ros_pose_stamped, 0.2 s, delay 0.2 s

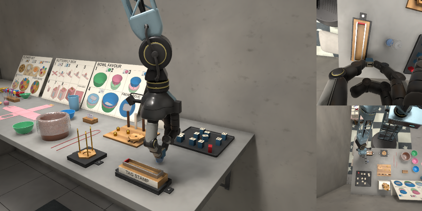R 537 -319 106, 8 2 -100, 95 28 9, 17, tips 0 -20 176, 30 126 156, 0 20 178, -30 -25 119. Base. Camera 88 -767 423, 67 69 -29, 71 -70 -1
pose: {position: {x: 0.5373, y: -0.3186, z: 0.1060}, orientation: {x: 0.597, y: 0.801, z: 0.033, w: 0.027}}
gripper: {position: 0.0170}
thumb: {thumb_x: 0.0000, thumb_y: -0.0204, thumb_z: 0.1757}
index: {index_x: 0.0303, index_y: 0.1263, index_z: 0.1555}
middle: {middle_x: 0.0000, middle_y: 0.0200, middle_z: 0.1781}
ring: {ring_x: -0.0303, ring_y: -0.0253, ring_z: 0.1189}
base: {forward: 0.0000, left: 0.0000, turn_left: 0.000}

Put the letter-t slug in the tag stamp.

pose: {position: {x: 0.4989, y: -0.3292, z: 0.0922}, orientation: {x: 0.642, y: 0.766, z: 0.031, w: 0.022}}
gripper: {position: 0.0020}
thumb: {thumb_x: 0.0000, thumb_y: -0.0138, thumb_z: 0.1733}
index: {index_x: 0.0303, index_y: 0.1262, index_z: 0.1556}
middle: {middle_x: 0.0000, middle_y: 0.0092, middle_z: 0.1741}
ring: {ring_x: -0.0303, ring_y: -0.0249, ring_z: 0.1187}
base: {forward: -0.0001, left: 0.0000, turn_left: 0.000}
